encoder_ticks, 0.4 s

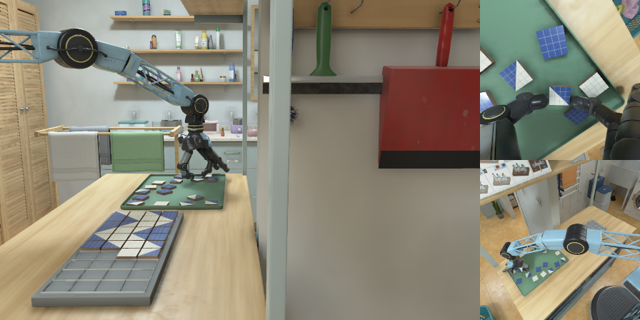R joints -44 82 3 36 -3 60 -4, 723 663 21, 2 3 -100, 64 77 4, 38, tips 0 -32 158, 30 125 157, 0 30 160, -30 125 157. Torso joints 665. Camera 1041 -839 364, -10 98 -18, 99 10 0
1548,2975,2084,2462,2010,2732,1999,38,0,-32,158,30,125,157,0,30,160,-30,125,157,665

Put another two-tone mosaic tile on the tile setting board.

1547,2985,2084,2454,2010,2729,2000,38,0,-32,158,30,124,157,0,30,160,-30,125,157,665
